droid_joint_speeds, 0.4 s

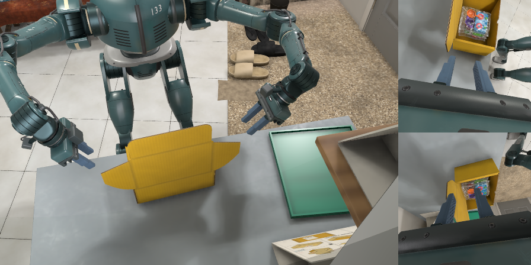R joints 115 36 -114 61 -45 84 -70, 574 -216 988, -1 42 -91, -100 -1 1, 37. L joints 96 46 -84 61 128 -88 -70, 569 239 980, 0 -65 -76, -100 -1 1, 36. Torso joints 278. Base. Camera 1205 -64 1824, -60 15 -79, 25 97 -1

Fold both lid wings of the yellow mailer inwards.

[-0.17, -0.40, 0.03, -0.73, 0.07, 0.20, -0.26, 0.67, 0.01, -0.42, 0.01, -0.73, -0.04, -0.18, -0.25, 0.67, -0.002, 0.000, 0.000, 0.000]
